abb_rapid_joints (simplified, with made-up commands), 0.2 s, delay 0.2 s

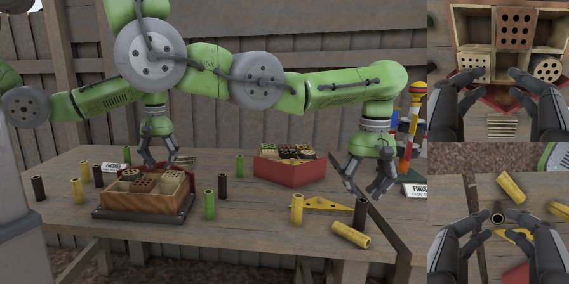R joints 39 8 56 29 142 114 -11, 467 -513 106, 0 0 -100, -40 92 0, 22, tips 18 -19 147, 18 19 146, -18 19 146, -18 -19 146. L joints -34 -38 64 81 50 -136 19, 334 27 117, 0 1 -100, -41 91 1, 34, tips 18 23 147, 18 -27 147, -18 -27 147, -18 27 147. Torso joints 797. Base. Camera -198 -526 404, 80 53 -29, 55 -84 -2
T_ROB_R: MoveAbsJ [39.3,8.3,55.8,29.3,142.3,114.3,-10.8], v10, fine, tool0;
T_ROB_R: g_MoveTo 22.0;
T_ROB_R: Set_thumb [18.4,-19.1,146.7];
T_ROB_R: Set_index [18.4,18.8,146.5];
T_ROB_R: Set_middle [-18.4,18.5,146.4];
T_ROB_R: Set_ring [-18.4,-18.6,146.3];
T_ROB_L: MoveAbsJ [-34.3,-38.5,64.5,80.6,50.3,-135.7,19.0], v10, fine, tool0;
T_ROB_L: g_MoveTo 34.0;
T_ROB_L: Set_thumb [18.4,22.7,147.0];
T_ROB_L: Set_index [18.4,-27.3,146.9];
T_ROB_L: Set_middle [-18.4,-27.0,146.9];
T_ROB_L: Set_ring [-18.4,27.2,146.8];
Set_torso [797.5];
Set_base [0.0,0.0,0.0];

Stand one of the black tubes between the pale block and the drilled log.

T_ROB_R: MoveAbsJ [39.4,8.2,56.0,29.3,142.3,114.5,-10.9], v10, fine, tool0;
T_ROB_R: g_MoveTo 22.3;
T_ROB_R: Set_thumb [18.4,-19.2,146.7];
T_ROB_R: Set_index [18.4,19.1,146.5];
T_ROB_R: Set_middle [-18.4,18.7,146.3];
T_ROB_R: Set_ring [-18.4,-18.9,146.4];
T_ROB_L: MoveAbsJ [-41.0,-15.2,60.1,59.7,47.9,-131.6,23.0], v500, fine, tool0;
T_ROB_L: g_MoveTo 18.4;
T_ROB_L: Set_thumb [18.3,15.2,145.0];
T_ROB_L: Set_index [18.4,-15.6,144.9];
T_ROB_L: Set_middle [-18.4,-15.5,144.9];
T_ROB_L: Set_ring [-18.4,16.7,144.9];
